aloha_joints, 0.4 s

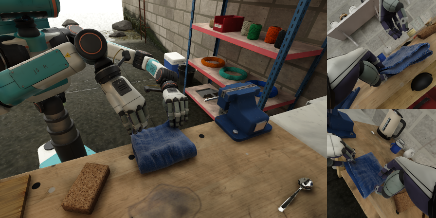R joints 96 25 -71 91 54 -91 71, 651 -41 252, 2 10 -99, 99 -17 0, 30, tips 15 25 122, 21 70 123, 4 70 123, -12 71 119, -28 72 108. L joints 69 42 -60 87 93 -21 -24, 706 74 190, 46 -49 -74, -51 54 -67, 7, tips 15 -33 122, 21 -56 121, 4 -55 123, -13 -51 120, -28 -59 108. Torso joints 275. Camera 914 -318 566, -44 69 -58, 84 55 2
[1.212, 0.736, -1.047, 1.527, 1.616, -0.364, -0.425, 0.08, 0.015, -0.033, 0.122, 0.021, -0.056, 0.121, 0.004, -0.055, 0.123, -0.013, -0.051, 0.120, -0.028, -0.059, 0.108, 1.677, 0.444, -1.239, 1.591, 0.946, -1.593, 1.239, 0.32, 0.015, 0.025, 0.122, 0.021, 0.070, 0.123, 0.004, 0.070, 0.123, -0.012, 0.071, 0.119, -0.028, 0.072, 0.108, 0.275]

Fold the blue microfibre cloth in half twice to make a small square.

[1.207, 0.739, -1.045, 1.530, 1.618, -0.363, -0.430, 0.00, 0.015, -0.042, 0.122, 0.021, -0.053, 0.120, 0.004, -0.048, 0.123, -0.013, -0.048, 0.120, -0.028, -0.054, 0.107, 1.677, 0.444, -1.239, 1.591, 0.946, -1.593, 1.238, 0.32, 0.016, 0.025, 0.122, 0.021, 0.070, 0.123, 0.004, 0.071, 0.123, -0.012, 0.071, 0.119, -0.028, 0.072, 0.108, 0.275]
